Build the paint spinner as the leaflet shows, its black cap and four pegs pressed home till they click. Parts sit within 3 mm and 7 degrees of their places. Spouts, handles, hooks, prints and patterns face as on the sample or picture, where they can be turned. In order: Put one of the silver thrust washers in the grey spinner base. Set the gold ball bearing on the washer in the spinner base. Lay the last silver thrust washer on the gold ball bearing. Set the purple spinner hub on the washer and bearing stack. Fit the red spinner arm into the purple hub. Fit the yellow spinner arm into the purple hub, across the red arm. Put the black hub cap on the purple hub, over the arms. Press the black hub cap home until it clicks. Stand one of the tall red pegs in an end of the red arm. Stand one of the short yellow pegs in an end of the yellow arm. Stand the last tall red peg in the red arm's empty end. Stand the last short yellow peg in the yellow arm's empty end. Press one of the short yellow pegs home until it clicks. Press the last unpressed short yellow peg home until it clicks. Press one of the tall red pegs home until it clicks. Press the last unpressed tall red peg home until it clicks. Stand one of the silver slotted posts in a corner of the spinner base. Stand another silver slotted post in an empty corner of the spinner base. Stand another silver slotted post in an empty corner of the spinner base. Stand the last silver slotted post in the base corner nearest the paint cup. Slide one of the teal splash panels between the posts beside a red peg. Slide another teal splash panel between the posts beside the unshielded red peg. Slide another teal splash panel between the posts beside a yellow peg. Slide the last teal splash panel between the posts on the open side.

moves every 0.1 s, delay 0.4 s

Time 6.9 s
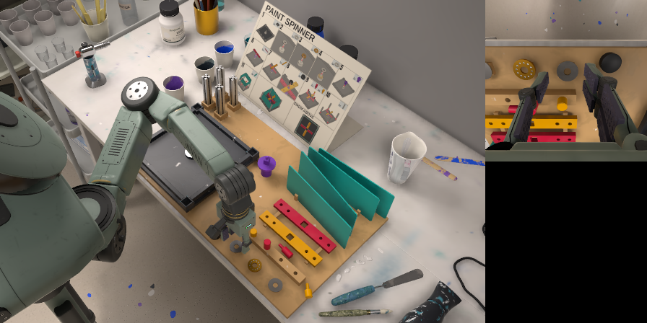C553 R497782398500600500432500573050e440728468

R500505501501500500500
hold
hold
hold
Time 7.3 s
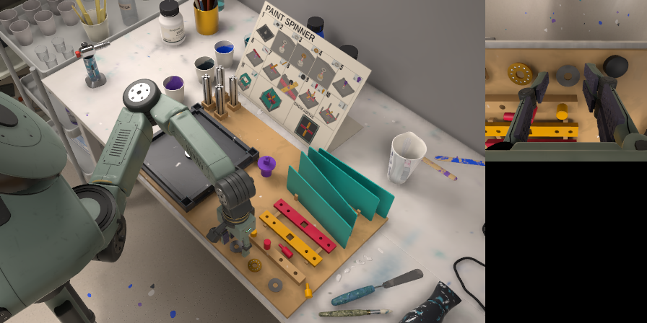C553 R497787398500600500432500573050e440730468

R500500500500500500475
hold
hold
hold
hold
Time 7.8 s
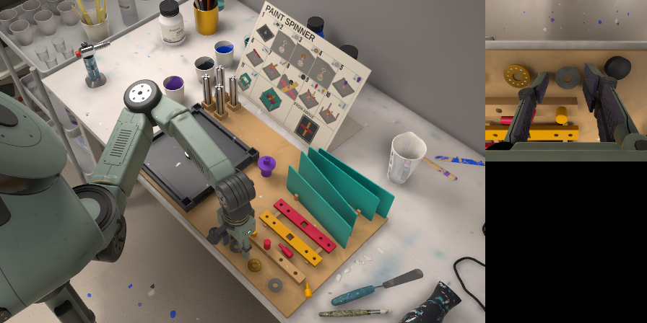C553 R497788398500600500432500573050e440731468

hold
hold
R500499500500500500492
R500496500
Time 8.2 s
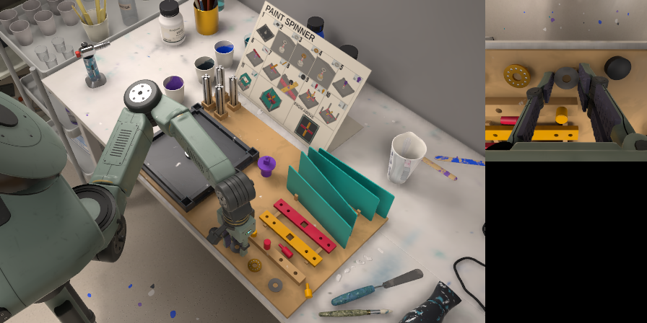C553 R497788398500600500432500573033e440731468

R500491500
R498485505500499500500
R494481515500498500500
R488480527500496501500
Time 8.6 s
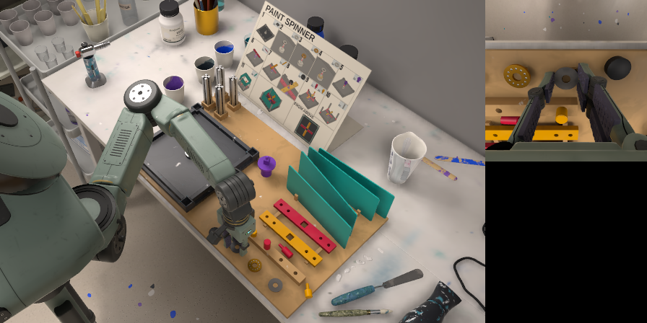C553 R497788398500600500432500573033e440731468

R483480540500494501500
R480482547500493500500
R479484550500493500500e441495500
R479486550500493500500e442487494
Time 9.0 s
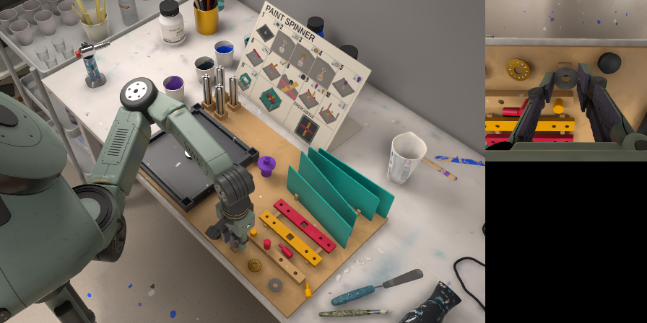C553 R496783400500600500431500572032e437729468

R479486550500493501500e447492493
R478487551501493501500e451489489
R478488551501493501500e455486486
R479488550501492500500e461491486
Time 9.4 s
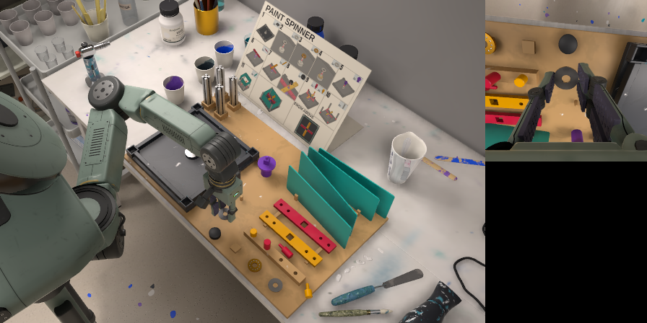C553 R488775418500600500424501566032e415728470

R479489551501492500500e467498488
R479491552500493500500e469488484
R478492551500493500500e473486484
R479494549501493500500
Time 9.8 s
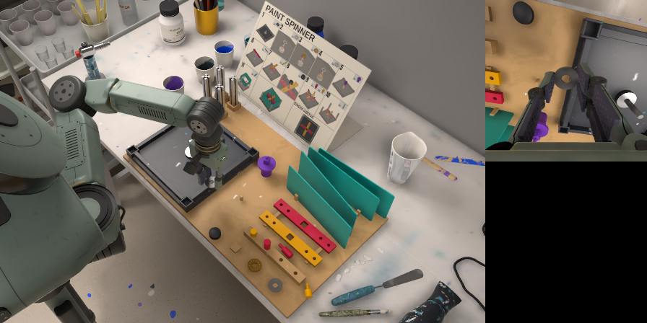C553 R479770439500600500418500558032e394724465

R482499544501494500500
R487504533501495501500
R493508518
R497508506
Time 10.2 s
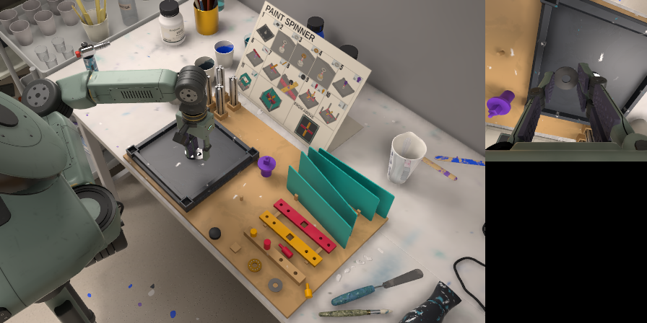C553 R470766460500600499413501549032e381720459

R500505501
hold
hold
R500500500
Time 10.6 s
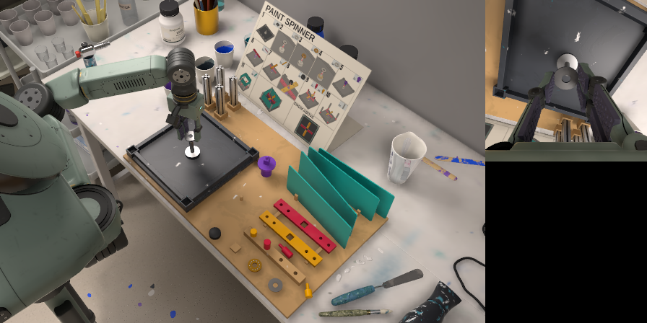C553 R464767474500600500409500542032e377722458

R500501500
R500503500
R500505500
R500506500
R500506500
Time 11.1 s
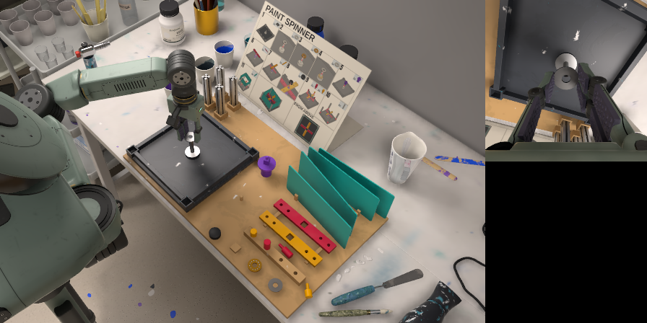C553 R464768474499600500409499542032e377723458

R500505500
R500505500
R500505500
R500508500
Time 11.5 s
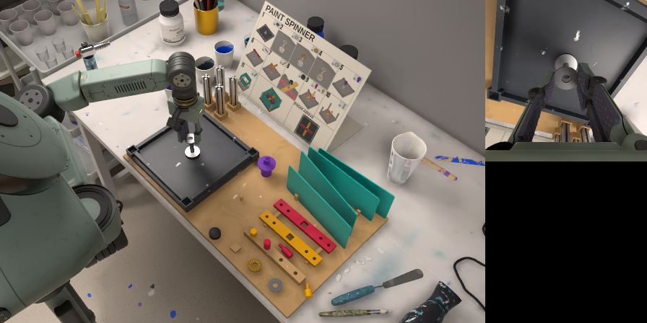C553 R464770474499600500409499542032e377724458

R500512500
R500516500
R500517500
R500517500
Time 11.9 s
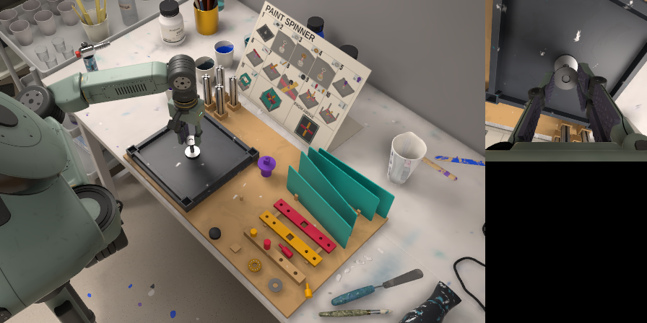C553 R464772474499600500409499542032e377725458

R500517500
R500514500
hold
R500502500
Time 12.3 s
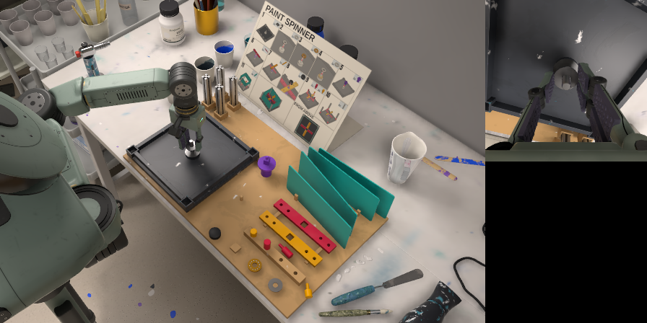C553 R464779474499600500409499542032e376728459

hold
hold
R500500500499500500510
hold
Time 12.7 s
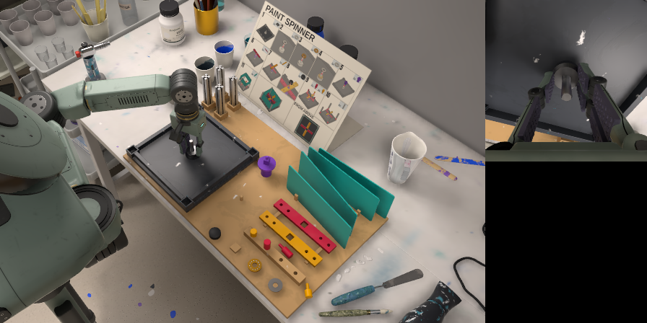C553 R464783474500600500409499542032e376730459

hold
hold
R500497500
R500491500
R500482500
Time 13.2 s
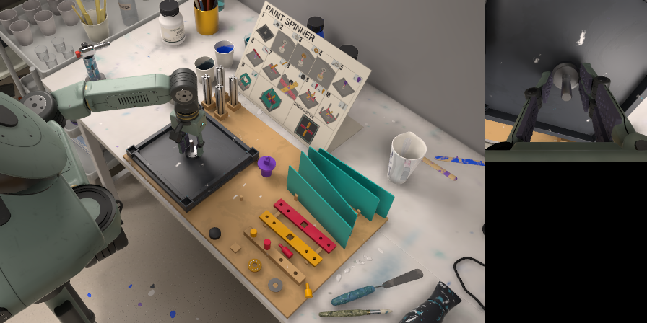C553 R464783474500600499409500542042e376731459

R500472499
R502469497
R504475493
R508484483
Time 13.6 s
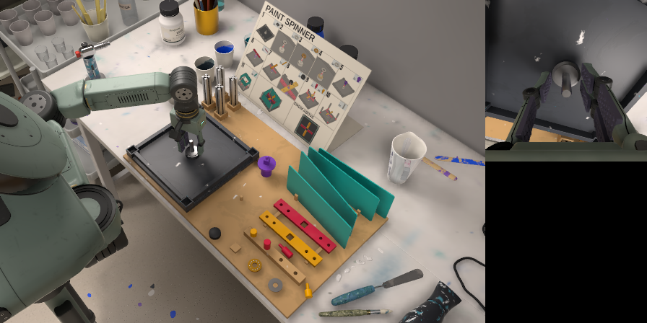C553 R464781474500600499409500542043e376730459

R514491470
R520495458500500500507
R523499453e520486505
R523501452500501500500
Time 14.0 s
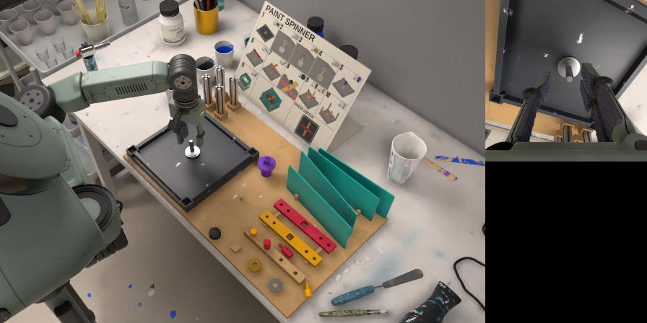C553 R465770472500600500409500542043e377724458

R523502451
R524503451
R525504449
R524504450
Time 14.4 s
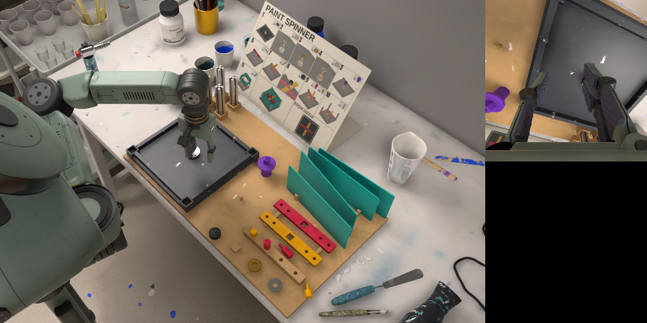C553 R474768455499600500409499542050e383720460

R524505450e546502510
R524505451499501499500e550505509
R524506452e551501504
R523506451e556505502
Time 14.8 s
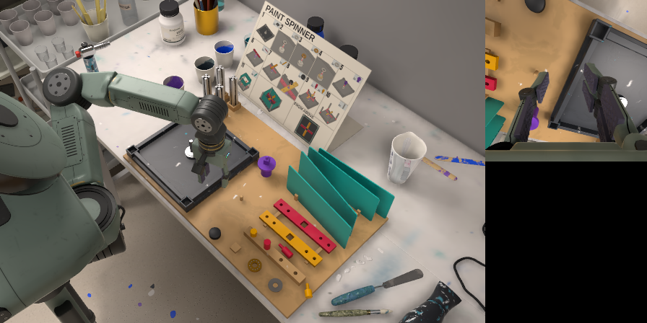C553 R484769435499600501410499543050e396714463

R523507451e559506498
R524508451
R524509452500501500500e560503488
R522511455e557512488
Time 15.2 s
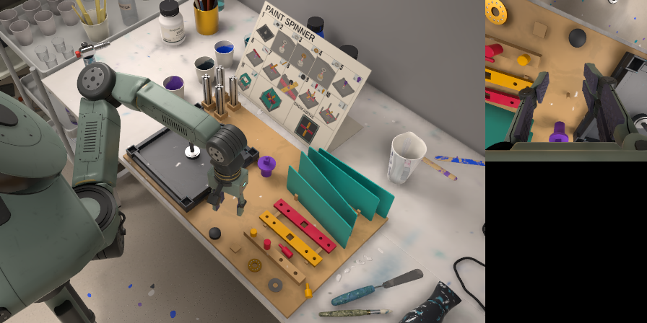C553 R494772415500600500410500544050e417713466

R519514461e548512488
R513514473
R506513486
R502510496
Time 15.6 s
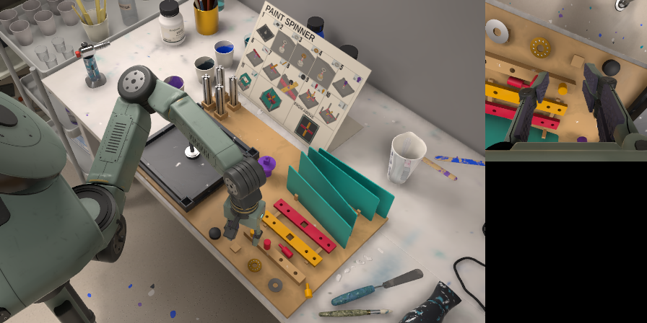C553 R503775395499600501411499545050e441714463

R501505500
hold
hold
R500506500
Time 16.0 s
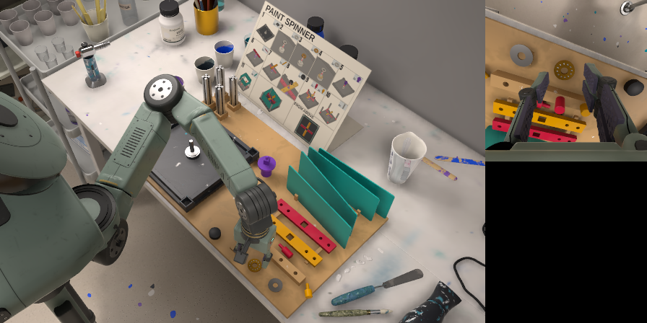C553 R508781385499600500411499545050e457718459

R500512500
R500516500
R500515500
R500510500
R500504500500500499500
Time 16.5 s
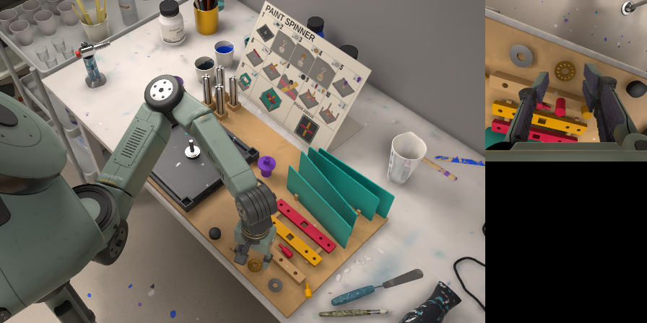C553 R508782385500600500411500545050e457718459

hold
hold
hold
R500500500500500500475
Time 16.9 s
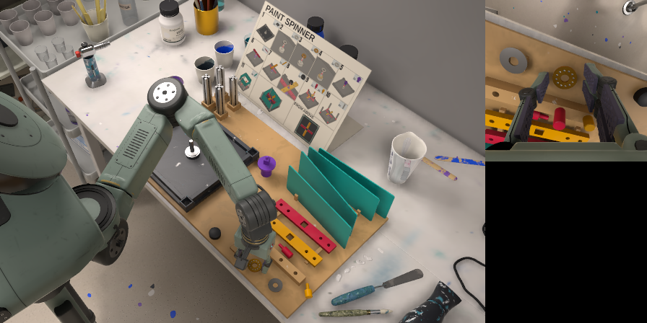C553 R508788385499600500411499545050e458721460

hold
hold
hold
hold
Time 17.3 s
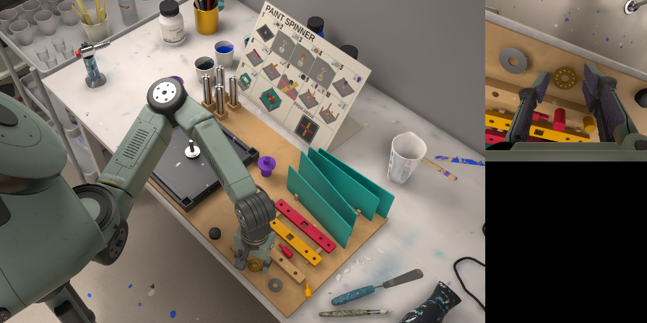C553 R508788385500600500411500545049e457721460

hold
hold
hold
R500497500
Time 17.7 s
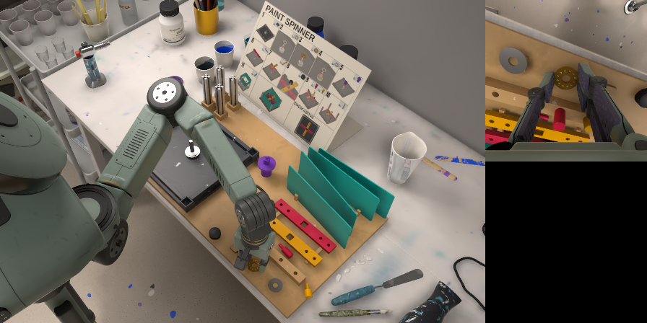C553 R508788385500600500411500545033e457721460

R500491501
R497485506
R492482516
R486481529
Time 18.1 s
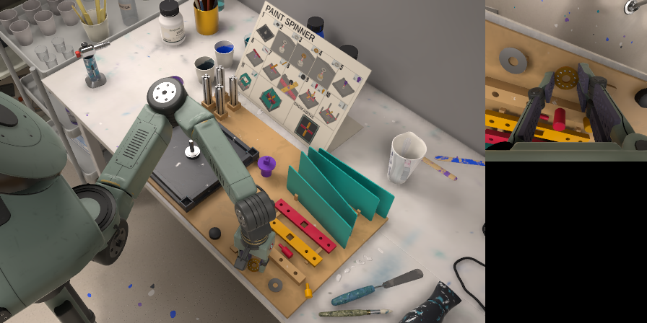C553 R508788385500600500411500545032e457721460

R481481542
R477483548500499501500
R476486550
R475487552500499501500
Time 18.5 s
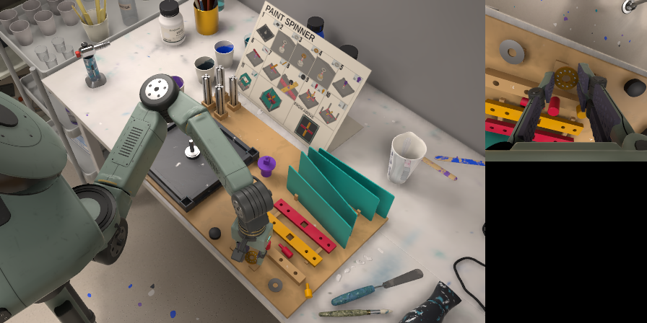C553 R506782389501600500411500545032e453719461

R475488553500499500500
R475489552
R475489552501499501500e448507498
R476489552501498501500e449492491
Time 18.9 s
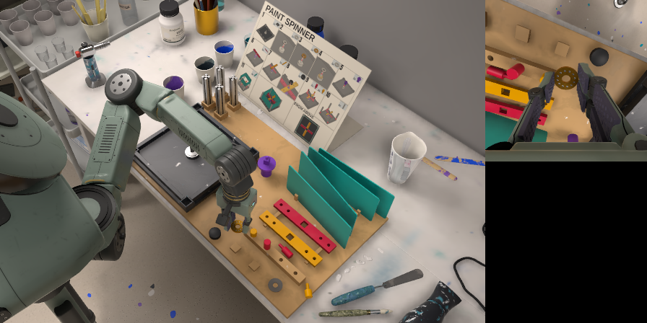C553 R496775409500600500410501544032e431721468

R476490551e452492489
R475491552e455488485
R475492553501499500500e459490484
R475492554e466495486
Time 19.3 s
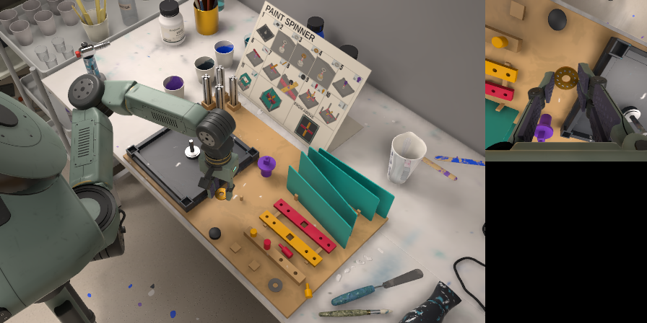C553 R486770430500600499409501542032e407726469

R475493553501499500500e473505490
R477496550500499500500e478500490
R479500544e482491488
R485503533501499501500e488493492
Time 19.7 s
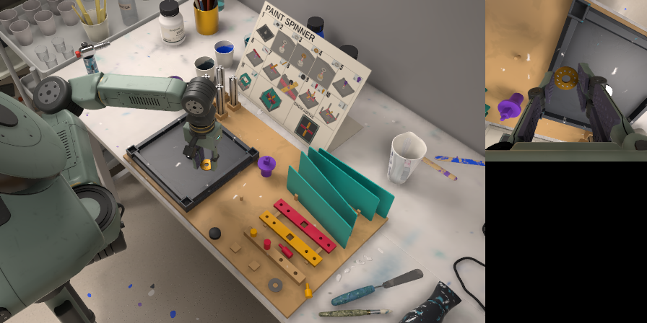C553 R475767452500600499409501541032e388722463

R491508520e494498496
R497509508e498503500
hold
hold
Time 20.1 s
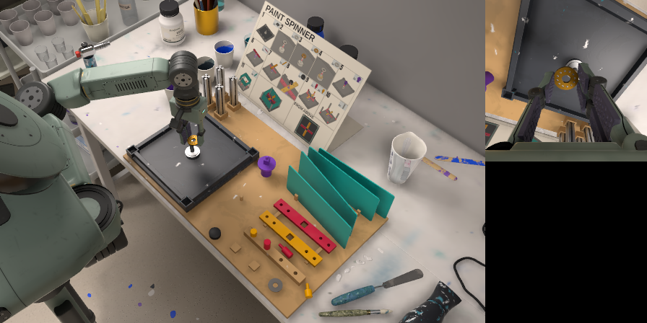C553 R466765471500600499408501540032e378721458

hold
R500502500
R500505500
R500506500
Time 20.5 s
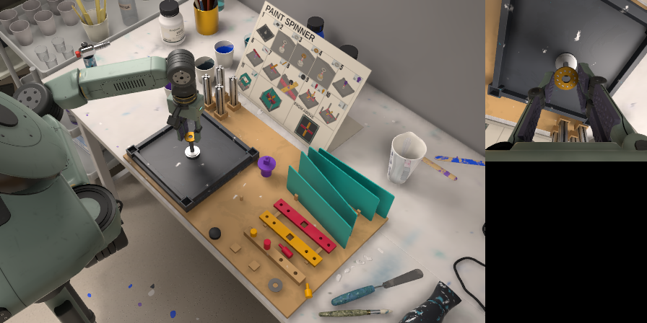C553 R464768474500600500408500540032e377721457

R500506500
R500505500
R500504500
R500504500
R500506500
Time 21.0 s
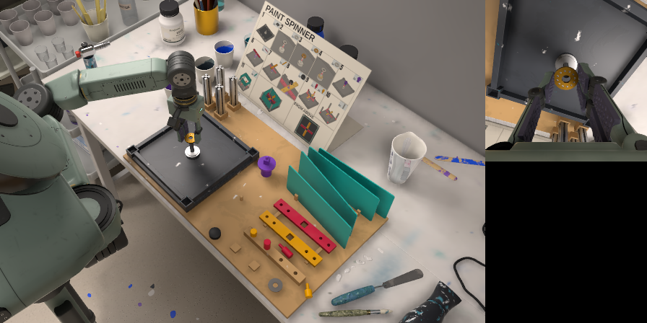C553 R464769474500600500408500539032e377722457

R500510500
R500515500
R500517500
R500516500
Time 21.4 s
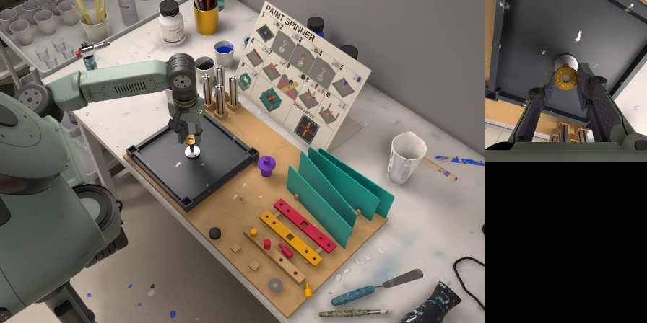C553 R464771474500600500408500539032e376723458

R500516500
R500515500
R500510500
R500504500
